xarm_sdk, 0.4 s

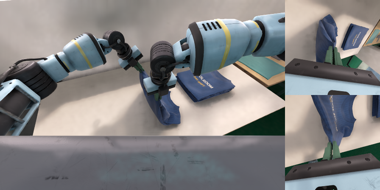R 383 -69 1043, 8 -6 -100, 32 -94 8, 4. L 572 7 1041, 13 -53 -84, 30 -78 54, 4. Base. Head 0 52. Camera 91 0 1433, 62 0 -79, 0 -100 0
right.set_servo_cartesian([382.6, -69.1, 1042.7, 175.2, -3.1, 19.0])
right.set_gripper_position(35)
left.set_servo_cartesian([571.7, 6.8, 1041.2, 147.0, 3.2, 18.7])
left.set_gripper_position(28)
base.move(0.0, 0.0, 0.0)
head.move(0.0, 52.0)

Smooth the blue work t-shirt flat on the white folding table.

right.set_servo_cartesian([391.1, -95.6, 1043.3, 174.9, -3.0, 18.3])
right.set_gripper_position(13)
left.set_servo_cartesian([580.9, -21.8, 1042.6, 146.5, 3.3, 18.2])
left.set_gripper_position(5)
base.move(-9.1, 22.3, 0.4)
